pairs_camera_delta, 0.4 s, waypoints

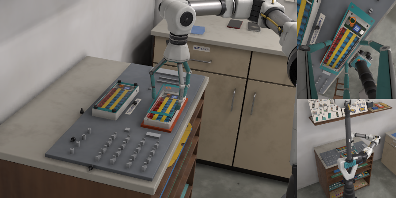R 81 0 1620, -7 90 44, 97 17 -19, 105, tips 0 -62 199, 50 29 199, -49 29 199. Base. Camera 757, 7 -90 -43

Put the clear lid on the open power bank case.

position x=-1 y=+14 z=-5 rotation rx=-0.5 ry=+2.3 rz=+0.7 grip=-15 thumb thumb_x=+0 thumb_y=+10 thumb_z=+0 index index_x=-4 index_y=-7 index_z=+0 middle middle_x=+4 middle_y=-7 middle_z=+0 | base forward=+0 left=+0 turn_left=+0.0
